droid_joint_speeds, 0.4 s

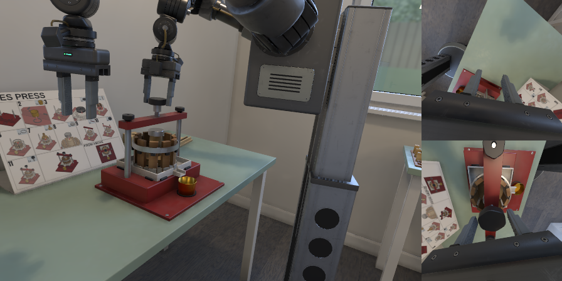R joints 111 2 -105 112 -61 11 114, 418 27 1039, 1 15 -99, -100 3 0, 65. L joints 128 53 -128 124 -72 14 -112, 430 369 1055, 0 0 -100, 100 2 0, 44. Torso joints 776. Base. Camera 47 844 1174, 22 -94 -27, -96 -25 9

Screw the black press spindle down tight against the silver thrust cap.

[0.18, -0.24, -0.18, -0.18, -0.02, 0.29, -1.27, 0.41, 0.00, -0.03, 0.01, 0.00, 0.00, 0.01, 0.03, 0.60, -0.003, 0.000, 0.000, 0.000]
